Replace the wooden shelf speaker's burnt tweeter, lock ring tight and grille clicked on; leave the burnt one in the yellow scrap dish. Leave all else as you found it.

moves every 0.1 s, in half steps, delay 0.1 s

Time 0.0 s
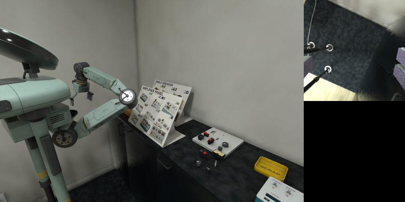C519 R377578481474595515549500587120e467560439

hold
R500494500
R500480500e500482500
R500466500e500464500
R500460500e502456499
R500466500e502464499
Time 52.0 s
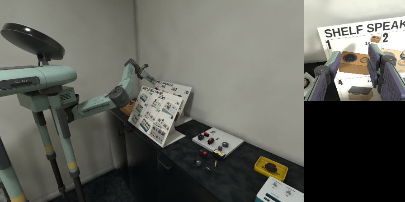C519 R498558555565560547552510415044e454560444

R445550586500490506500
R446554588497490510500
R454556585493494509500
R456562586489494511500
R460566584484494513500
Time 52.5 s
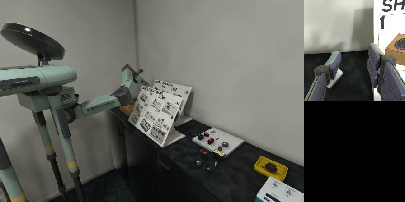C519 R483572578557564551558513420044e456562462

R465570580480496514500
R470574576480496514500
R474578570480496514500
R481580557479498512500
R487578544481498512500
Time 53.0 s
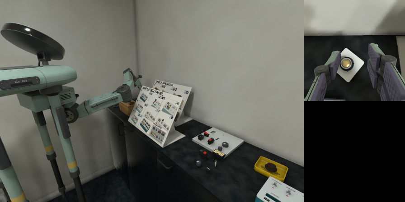C519 R474593601545580539560505420044e450567492

R493568526486498508500
R497552514490498506500
R500528504
hold
hold
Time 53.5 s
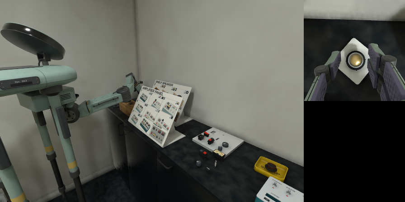C519 R472607606539587531561500421044e448571499

hold
R500500500
hold
R502508499
R504526500
R504536500
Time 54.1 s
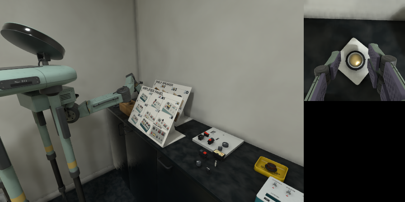C519 R472608606539587531561500421044e448571498

R503534501
R502522499
R500512500
R500508500500500500481
hold
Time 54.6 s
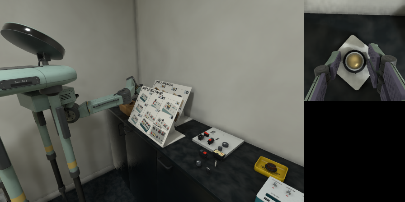C519 R473615606540587531561500421044e449575498

hold
hold
hold
R500502500
hold
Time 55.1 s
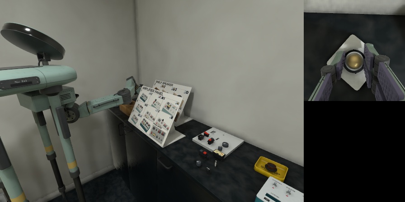C519 R473615606540587531561500421030e449575498

R500502500500500500493
R500502500500500500504
hold
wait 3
R500480500502500499500
R498456494506498498500
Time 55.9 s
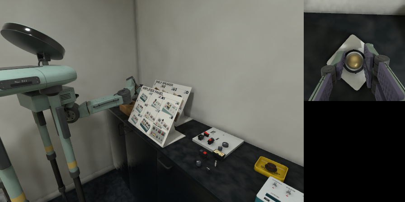C519 R473614606540586531561500421030e449574498

R493430477514496492500
R487422456525494488500
R481428434531494486500e534494390
R478440421528494485500e531504381
R475452413523494487500
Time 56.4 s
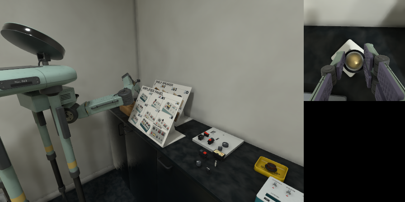C519 R469596593547572551565510425030e456571475

R473458408517494489500
R470464402510494494500
R470470402500496500500
R469476398489496504500
R470482400480498508500
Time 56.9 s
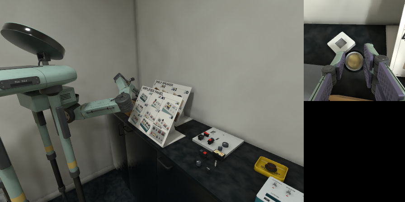C519 R461586567547567557569512429030e457570449

R470490400473500513500
R470496402469500514500
R473504410469500514500
R478512427475500514500
R485520450480500510500
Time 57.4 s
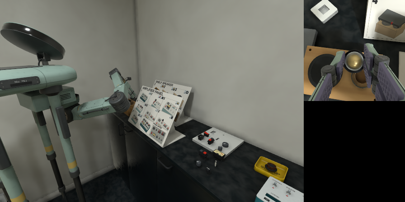C519 R454586543539583539569503427030e454565437

R492524473488500507500
R497518488
R501506497498500501500
R500500500
hold
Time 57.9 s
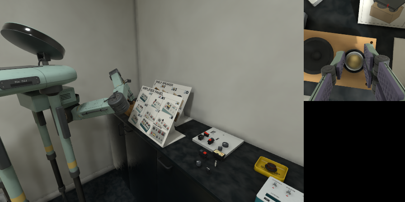C519 R453590540536587535569500427030e453565435

hold
R501506502
R503514501
R501516502
R500516500
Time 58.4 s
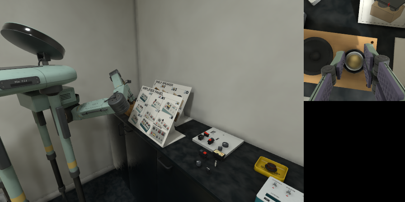C519 R453592540536587535569500427030e454566435

R500514500
R502512499
R500512500
R500510500
R500506500
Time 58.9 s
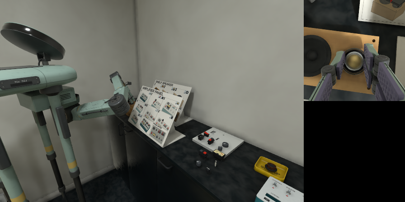C519 R453595540536587535569500427030e454567435

hold
hold
R500500500500500500514
hold
hold
hold
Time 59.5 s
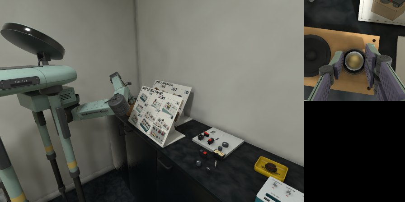C519 R453596540536586535569500427042e454568435

hold
hold
R494476507502496499528
R484456515505492496500
R466458533510484487500
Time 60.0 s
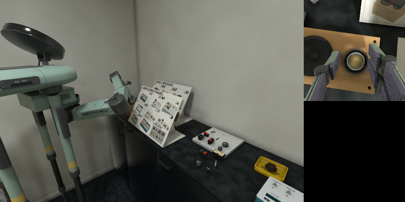C519 R452591541536585537571501429051e454566436

R449476550515476483500
R438488561514472482500
R438494561512472480500
R434502562506470478500
R433508565499468481500
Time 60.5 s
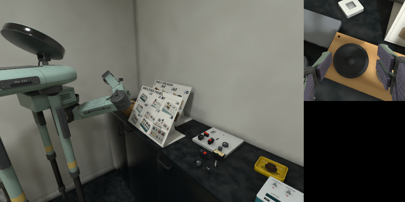C519 R436588556539574555585493448072e455563446

R434514562489468487500
R440516556480470493500
R444520550475472497500
R451524540472476500500
R458526536470478505500
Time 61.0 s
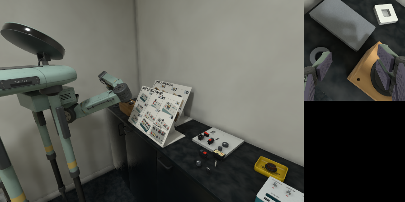C519 R420593571530581550595480475072e454557467

R461526532469480508500
R464528529467482509500
R469530525468482511500
R474534521468482512500
R477540518470482512500
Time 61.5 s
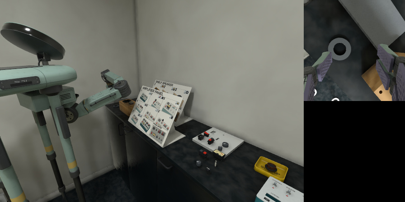C519 R412599577517594529599484496072e450556483

R480542514471484514500
R483546511469484514500
R488546509474484515500
R493542503477486513500
R497524499486492508500
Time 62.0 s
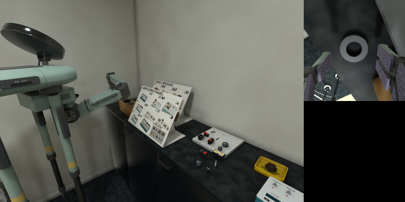C519 R407612580501600502599499515072e447564499

R498508501
hold
R500500500
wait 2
R502500499
hold
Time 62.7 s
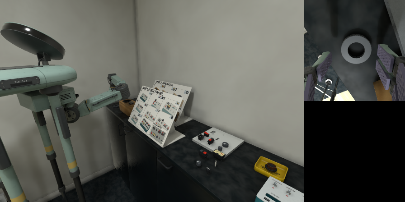C519 R407613580500600500599500516072e446565500

R502500499
hold
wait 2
R501516504
R504532505
R503536503e505526502
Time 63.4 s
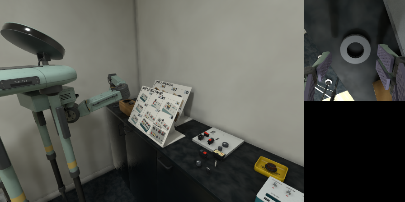C519 R408614581500600500599500516072e446566500

R501530502
R498518501
R500508500500500500476
R500504500
R500504500
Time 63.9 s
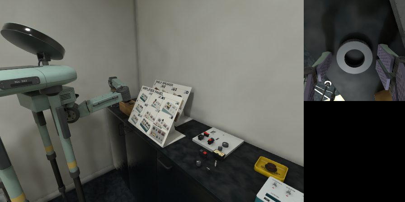C519 R408621581500600500599500516071e447570500

hold
hold
hold
R502480499500496500500
R502456499500492500500
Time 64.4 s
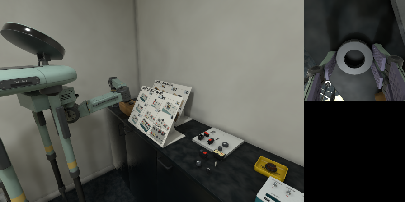C519 R408621581499600500599501516056e447569500

R505428496500486500500
R509412490500480500490
R525408477500474500500
R541418462500472500500
R557436448500470500500
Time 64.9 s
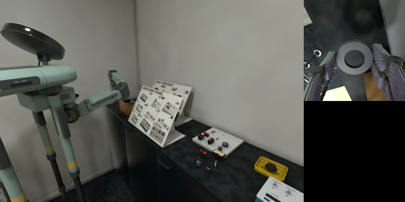C519 R412601577499600500594500533056e447560495

R567454440499470498500e517470429
R573468433497468499500e517472423
R574476430497470499500
R574486432498470501500
R574490432500470500500e512492420
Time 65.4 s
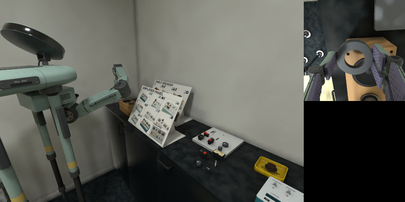C519 R430590561500600501581500558056e453557475

R574496432500472500500e505488421
R573498433499474498500e505498425
R564504443498478501500e501496435
R554508451498482501500e496488446
R536512467499488498500
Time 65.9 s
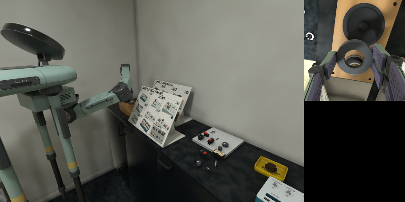C519 R448590545499600500566500575056e454556459

R522516481499494498500
R510512492
hold
hold
hold
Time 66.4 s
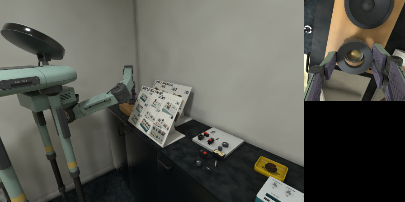C519 R453593540500600500562500578056e454556453

R500500500
R500504500
R500510500
R502516499
R502518499
R500516500
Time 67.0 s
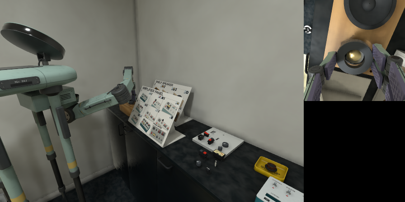C519 R453595540500600500562500578056e454557453

R500514500
R500510500
hold
hold
R500502500502540499500
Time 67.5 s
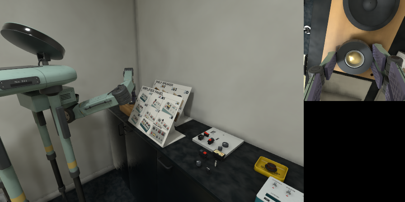C519 R453597540500600500562500578056e454559453

R500502500500582500500
R500502500500598500500
R499502498500600500500
R499502498500600500500
R499502498500602500500e492482497
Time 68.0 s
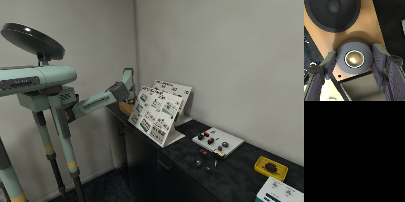C519 R453597540500600500600500505056e451551451

R499502498500600500500e497496499
R499502498500600500500e497496499
R499502498498598501500e502502499
R499502498498600501500
R497502499498602501500e503504501
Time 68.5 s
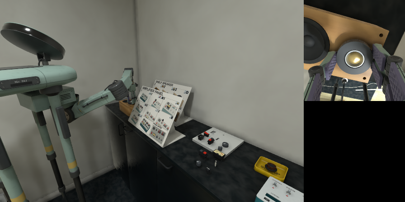C519 R453597540500600500571500429056e451551451

R497502499498600501500
R497502499498600501500e500504500
R497502499500600500500e502506499
R497502499499600503500e505512502
R497502499499602503500e503504501
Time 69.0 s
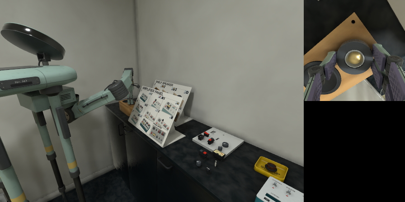C519 R454597540500600500485500401056e451550451

R497502499501600502500
R497502499501596502500e500500500
R498502501498574501500e506512504
R498502501499550503510
R498502501501526502500
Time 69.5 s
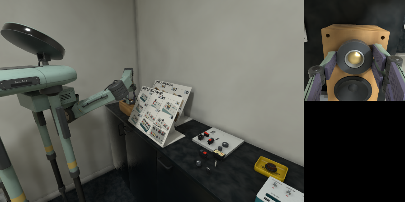C519 R453597540500600500417500445056e451550451

R498502501500512500500
hold
R500500500500492500500
R500500500501454502500
R500500500500414500500
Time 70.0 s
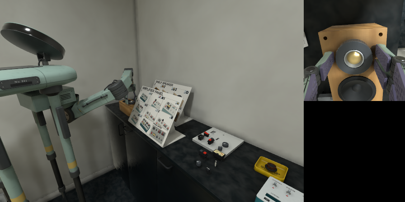C519 R453598540500600500421500438066e451551451

R500500500500394500500
R498500501500392500500
R500500500500390500500e515540511
R500500500499390498500e507518506
R500502500499392498500e501502502
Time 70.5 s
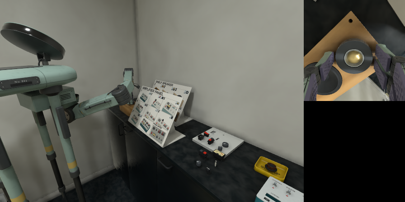C519 R453598540500600500509500400066e455559452

R500500500500392500500e501502502
R500500500500390500500e499498498
R500500500500390500500
R500500500500390500500e500500500
R500500500500392500500e499498498
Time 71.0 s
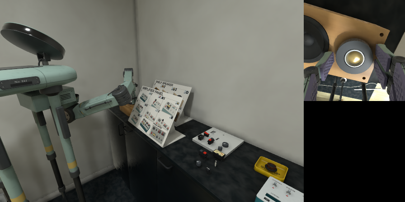C519 R453598540500600500590500456066e455560453

R500500500500392500500e500500500
R500500500500390500500e499498498
R500500500500392500500
R500500500500390500500e499500498
R500500500500390500500e497494499
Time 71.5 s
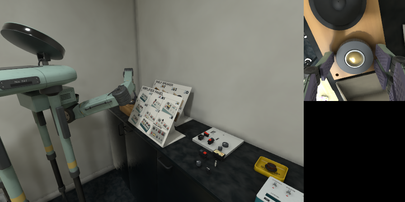C519 R453598540500600500590500543066e455560453

R500500500500390500500e500498500
R500500500500392500500e499496498
R500500500500392500500
R500500500500390500500e497494499
R500500500500390500500e499498498
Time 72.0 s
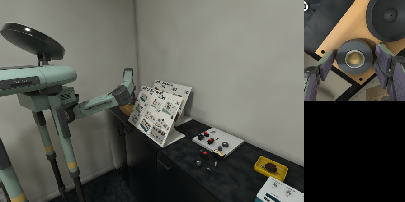C519 R453598540500600500511500599066e455560453

R500500500500392500500e502506499
R500500500500390500500e500500500
R500500500500388500500
R500500500500394500500e503510503
R501502502500420500500e497494499
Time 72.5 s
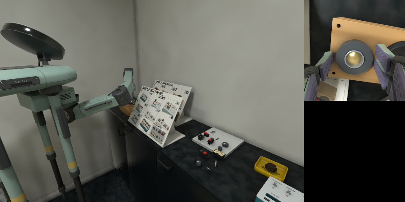C519 R453598540500600500422500563066e455560453

R500500500500446500482e494484496
R500498500500472500500
R500500500500490500500
R500500500
hold
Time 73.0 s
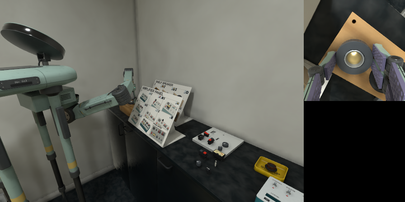C519 R453598540500600500405500532057e454559453

hold
R500500500500544500500
R500500500500590500500
R500500500500608500500
R500500500500610500500e484460491
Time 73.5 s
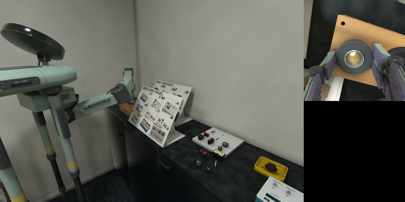C519 R453598540500600500434500575056e453555452

R500500500500610500500
R500500500500608500500e497492497
R500500500500610500500
R500500500500610500500e500500500
R500500500500612500500e499498498
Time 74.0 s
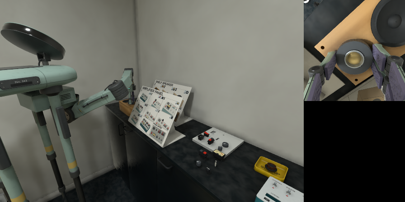C519 R453598540500600500518500598056e451550451

R500500500500608500500e503506501
R500500500500608500500e500500500
R500500500500610500500e503506501
R500500500500610500500
R500500500500610500500e500500500
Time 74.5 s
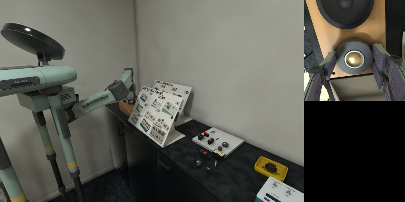C519 R453598540500600500593500536056e451551451

R499500498500608500500e502504499
R499500498500610500500e502506499
R499500498501610502500e500500500
R498500501501610502500e502502499
R498500501501610502500e500500500
